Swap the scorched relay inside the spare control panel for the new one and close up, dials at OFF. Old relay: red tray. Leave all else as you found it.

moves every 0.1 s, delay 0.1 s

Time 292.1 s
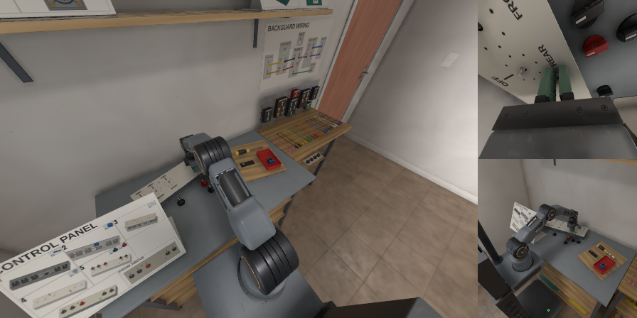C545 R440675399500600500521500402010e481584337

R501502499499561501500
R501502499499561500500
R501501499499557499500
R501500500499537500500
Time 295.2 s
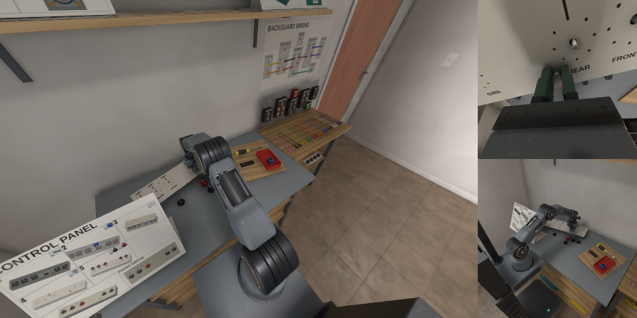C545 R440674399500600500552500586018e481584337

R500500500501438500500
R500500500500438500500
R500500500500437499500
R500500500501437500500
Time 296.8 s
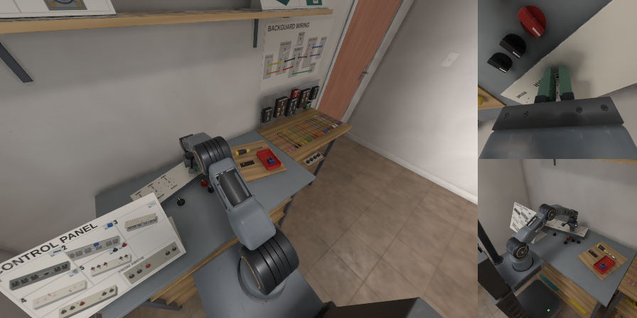C545 R439674399500600500406500466009e481584337

hold
R501500500500525500500
R501500500500550500500
R501500500500561500500
R501500500499562500500
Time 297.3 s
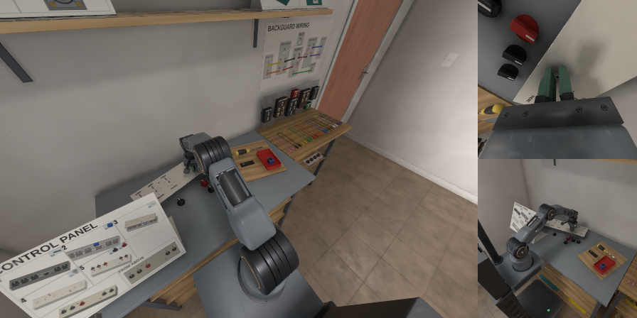C545 R440674399500600500401500510009e481584336

R501500500499563500500
R501500500499563500500
R501500500499563500500
R501500500499563500500
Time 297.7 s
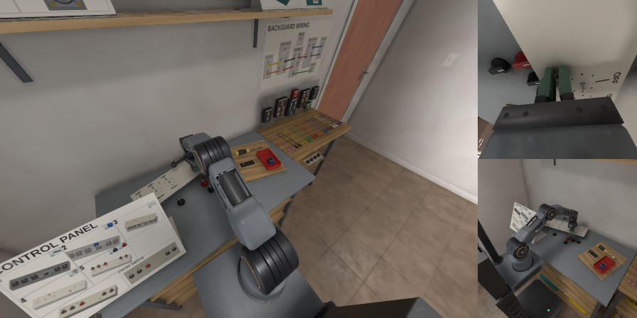C545 R439674399500600500446500584009e481584336

R501500500499563500500
R501500500499562500500
R501500500499562500500
R501500500499563500500
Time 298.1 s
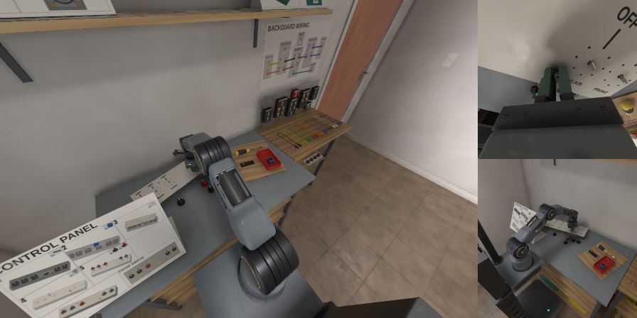C545 R439674399500600500542500591009e481584337

R501500500499563500500
R501500500499563500500
R501500500499562500500
R501500500499562500500
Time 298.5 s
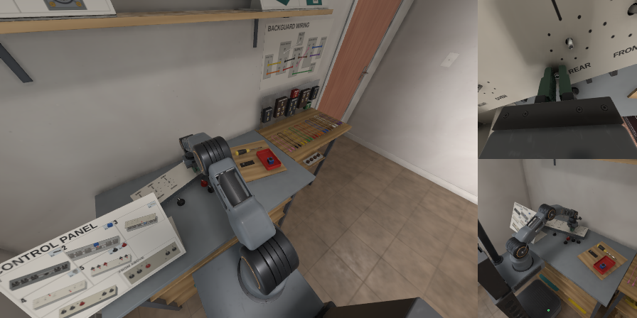C545 R439674399500600500594500534009e481584337

R501500500500563500500
R501500500500563501500
R501500500500563501500
R501500500499562501500
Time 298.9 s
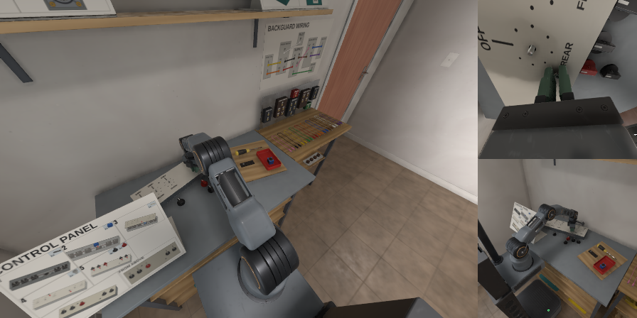C545 R440675399500600500586500448009e481584337

R501500500499563500500
R501500500499563500500
R501500500499562500500
R501500500499562500500
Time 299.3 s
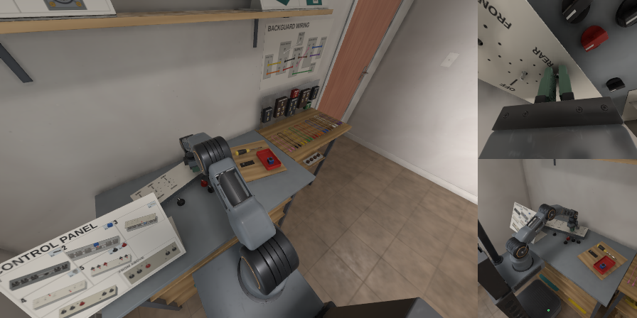C545 R440675399500600500513500401009e481584337

R501500500499562500500
R501500500500558500510
R501500500500538500508
hold
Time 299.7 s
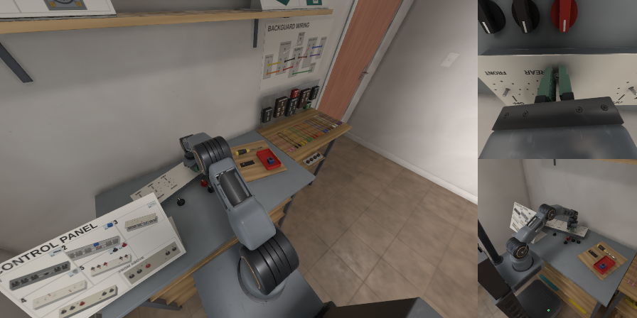C545 R440675399500600500435500424009e481584337

hold
hold
R500499500500500500500
hold
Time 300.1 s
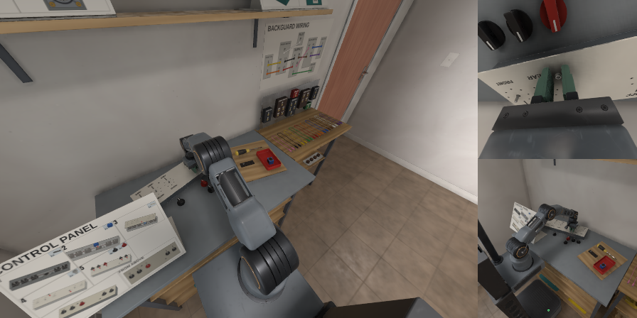C545 R440675399500600500431500428017e481584336

hold
hold
R500500500500475500500
R500500500500450499500
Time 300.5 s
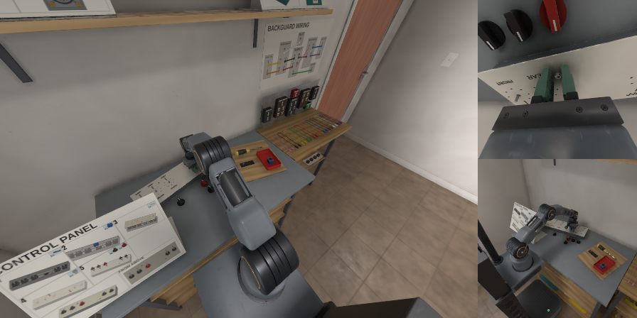C545 R440674399500600500439500420017e481584336

R500500500501438499500
R499500500501438500500
R500500500500438500500
R500500501500437500500
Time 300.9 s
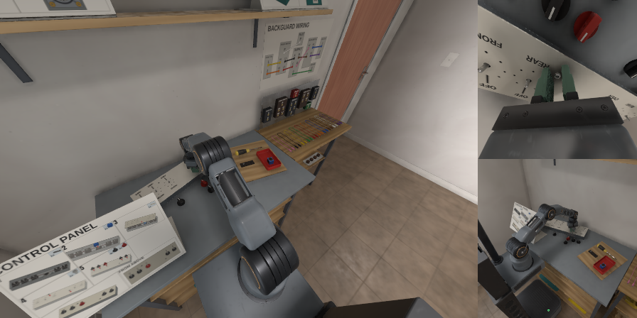C545 R439674399500600500524500403017e481584337

R500500500500437500500
R500500500501437500500
R500500500501438500500
R500500500501438499500
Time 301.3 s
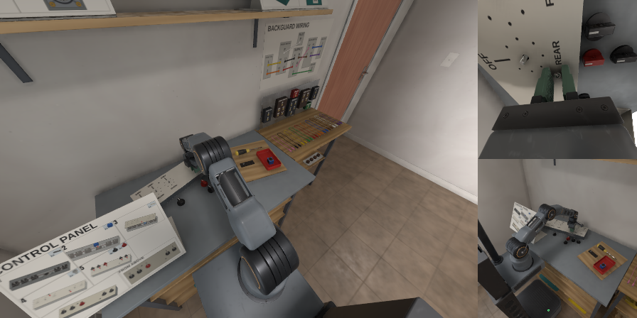C545 R439674399499600500591501458017e481584337

R500500500500437499500
R500500500500437499500
R501500500500437500500
R501500500501438500500
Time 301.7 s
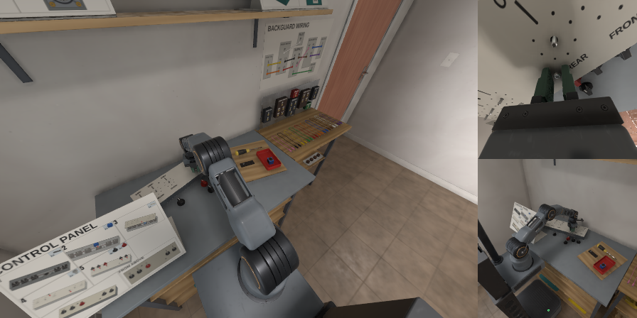C545 R440674399500600500589500545017e481584337

R500500500501438500500
R499500500500438500500
R500500500500437500500
R501500500501437500500
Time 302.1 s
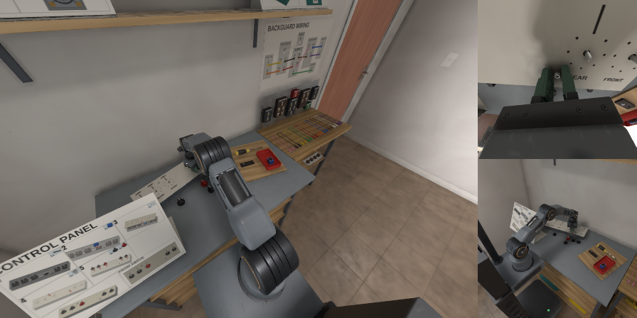C545 R440674399500600500521501598017e481584337

R500500500501437500500
R500500500501437499500
R500500500501438499500
R500500500501438500500
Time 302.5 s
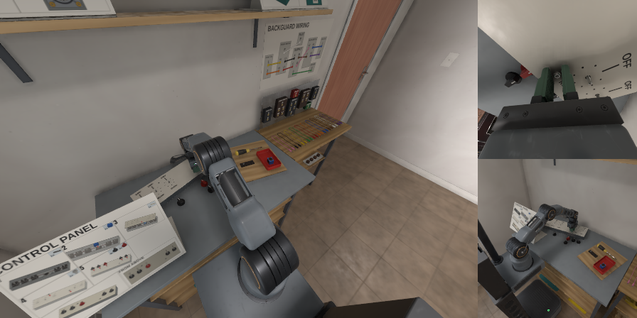C545 R440674399500600500429500570017e481584337

R500500500500438500500
R500500500500437500500
R500500500501438500500
R500500500501442500483
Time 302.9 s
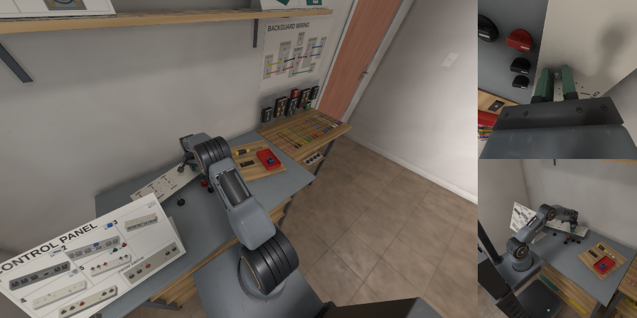C545 R440675399500600500400500499017e481584337

R500500500500462500500
hold
R500500500500498500500
hold
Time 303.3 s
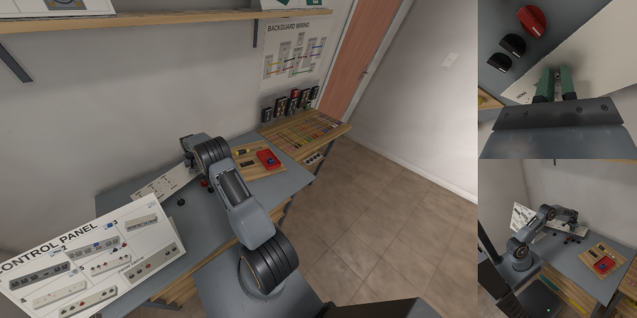C545 R439675399500600500406500466010e481584337

hold
hold
hold
R501500500500525500500
R501500500500550500500
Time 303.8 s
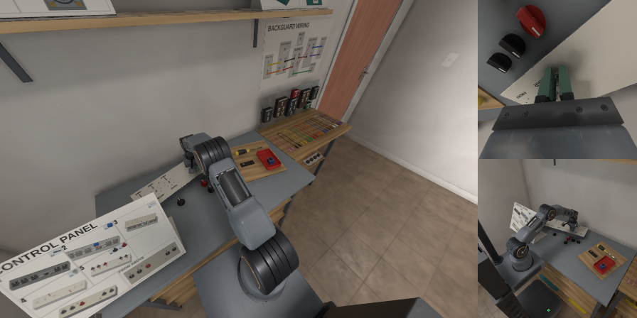C545 R439675399500600500403500477010e481584337

R501500500500561500500
R501500500499562500500
R501500500499562500500
R501500500499563500500
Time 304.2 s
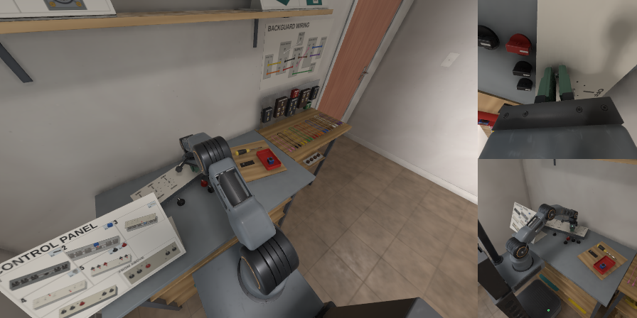C545 R440675399500600500415500552010e481584337

R501500500499562500500
R500500500499562500500
R500500500499562500500
R500500500500563500500
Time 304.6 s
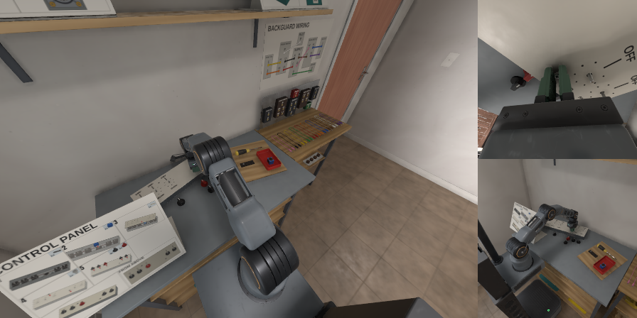C545 R440675399500600500487500599010e481584337

R501500500500563500500
R501500500499563500500
R501500500499563501500
R501500500499562501500
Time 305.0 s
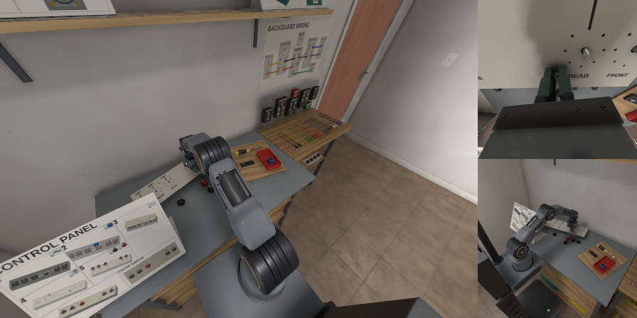C545 R440675399500600500577500563010e481584337

R501500500499562500500
R501500500499562500500
R501500501500563500500
R501500501500563500500
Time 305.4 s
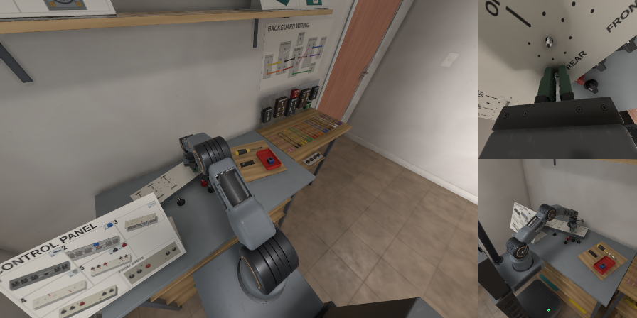C545 R440675399500600500598500479010e481584337

R501500501500563500500
R501500500499562500500
R501500500499562501500
R501500500500562500500
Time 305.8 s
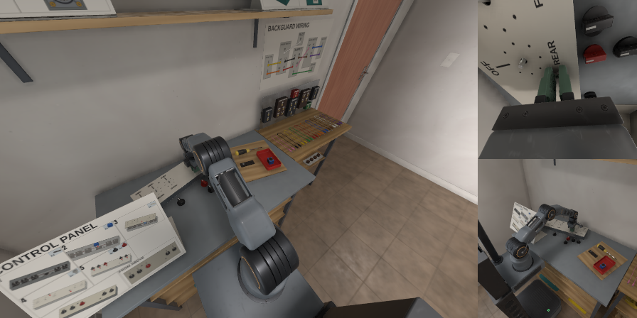C545 R439675399500600500545500411010e481584337

R501500500500563500500
R501500500499563500500
R501500500499563500500
R501500500499558500510
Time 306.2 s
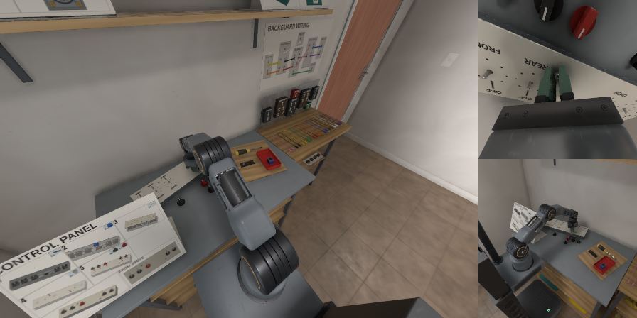C545 R439675399500600500468500405010e481584337

R501500500500537500507
R501500500500515500500
hold
hold
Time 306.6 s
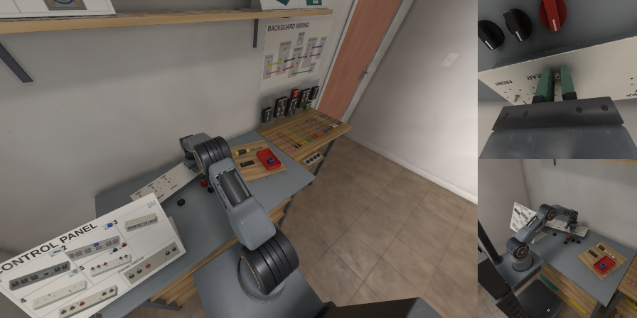C545 R440675399500600500430500428018e481584337

hold
hold
hold
R500500500500475500500
R500500500500450500500
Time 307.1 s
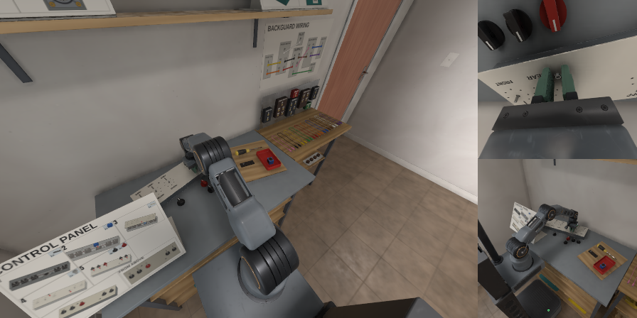C545 R440675399500600500440500420017e481584337

R500500500501438500500
R500500500501438500500
R500499500501438499500
R500499500500437499500
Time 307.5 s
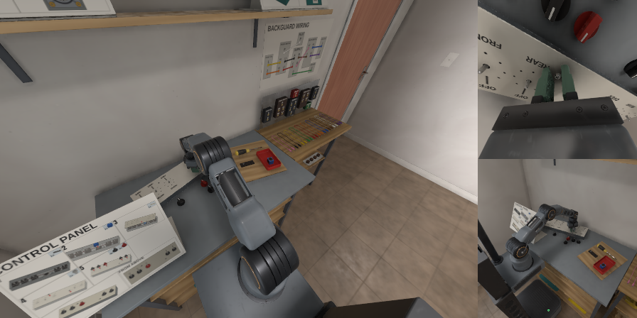C545 R440675399500600500524500403017e480584337

R500500500500437500500
R500500500500437500500
R500500500501438500500
R500500500501438500500
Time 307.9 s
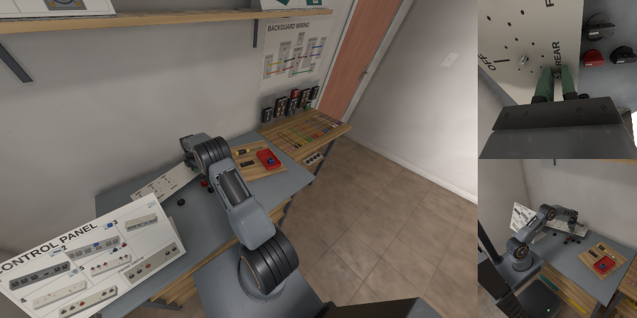C545 R439675399500600500591500458017e480584337

R500500500500438500500
R500500500500438499500
R500500500501437499500
R500500500501437500500
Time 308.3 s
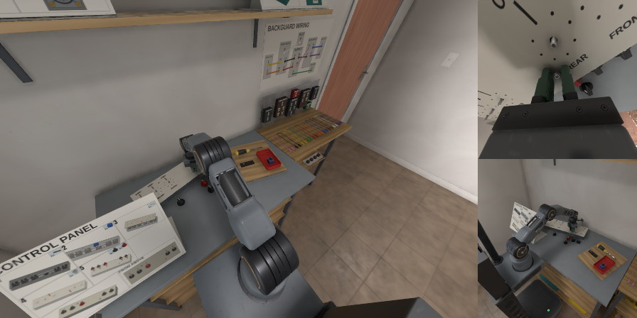C545 R440675399500600500584500555017e480584337

R500500500500437500500
R501500500500438500500
R500500500501438500500
R500500500501438500500
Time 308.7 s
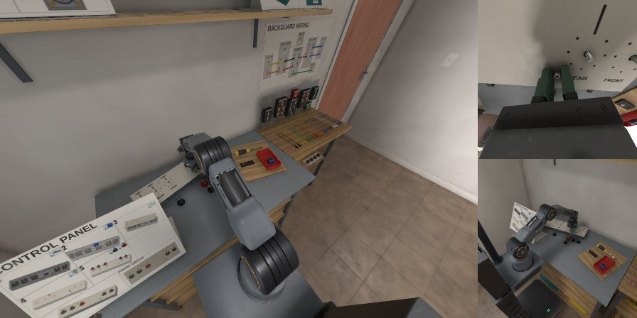C545 R440675399500600500521500598017e481584337

R500500500501437499500
R500500500501437499500
R500500500500438500500
R500500500500438500500
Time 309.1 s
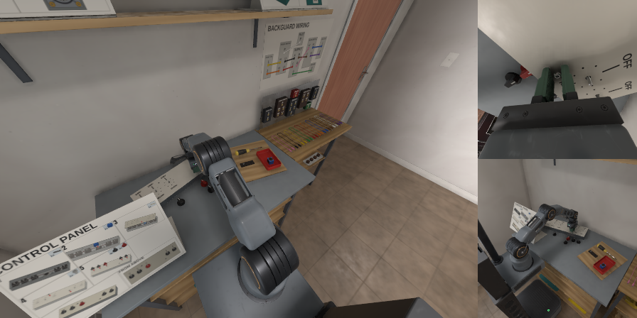C545 R440675399500600500436500577017e481584337

R500500500501438500500
R500500500501438500500
R500499500501437499500
R500500500501441499483
